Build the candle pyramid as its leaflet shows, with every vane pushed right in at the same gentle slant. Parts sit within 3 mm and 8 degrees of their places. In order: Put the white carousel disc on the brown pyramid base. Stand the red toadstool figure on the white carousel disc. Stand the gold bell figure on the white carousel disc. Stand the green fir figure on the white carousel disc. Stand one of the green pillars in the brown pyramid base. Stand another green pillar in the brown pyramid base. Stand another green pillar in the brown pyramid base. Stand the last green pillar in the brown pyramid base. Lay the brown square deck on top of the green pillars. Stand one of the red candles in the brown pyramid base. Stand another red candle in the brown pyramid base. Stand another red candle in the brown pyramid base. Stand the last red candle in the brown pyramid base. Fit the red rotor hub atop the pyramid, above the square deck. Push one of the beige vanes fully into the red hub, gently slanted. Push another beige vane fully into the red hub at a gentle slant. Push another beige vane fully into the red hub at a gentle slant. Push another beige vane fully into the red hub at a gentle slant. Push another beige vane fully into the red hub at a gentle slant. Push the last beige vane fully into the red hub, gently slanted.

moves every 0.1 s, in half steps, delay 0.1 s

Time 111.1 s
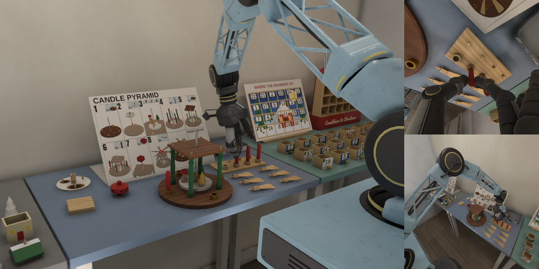C517 R535611567522598499533494594009t500482675i530622659m500514677r470617664e532475476

R500496500t500511496i500492506m500484494r500494504
R500480500t500510496i500492506r500496503
R497458499i500492506r500498501
R487434494500502500500i500492505m500484493
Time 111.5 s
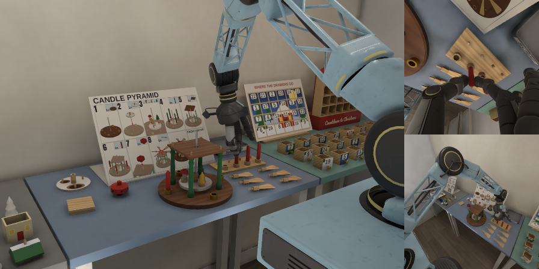C517 R535607567522598499533494594008t500483675i530612667m500514677r470608671e533473475

R470420485500506500500i500492505r500501499
R442420469500512500500i500492505
R414428456500518500500i500492505r500504498
R397444447500520500500
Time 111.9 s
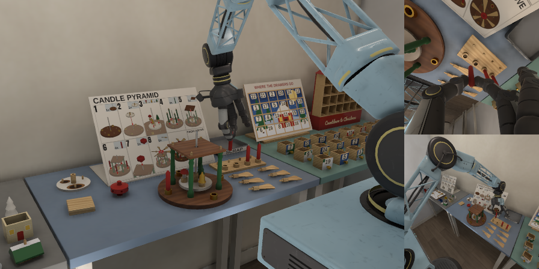C517 R526592562521598498540493592008t500483675i530604672m500514677r470604673e532466468

R393456444499522498500
R393466444497522499500
R394474446498522501500r500499501
R401488449498520501500
